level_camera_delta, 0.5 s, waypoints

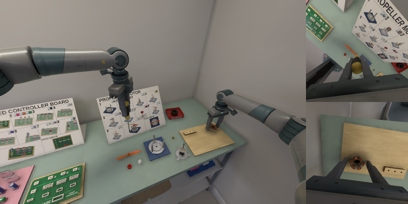R 422 632 596, 0 100 0, -95 0 -30, 77. L -133 380 459, 0 100 0, 27 0 96, 29. Base. Camera 667, 0 57 82, 100 0 0

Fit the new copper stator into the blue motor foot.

R500507500500500500460 L500500500500500500490 B500500500
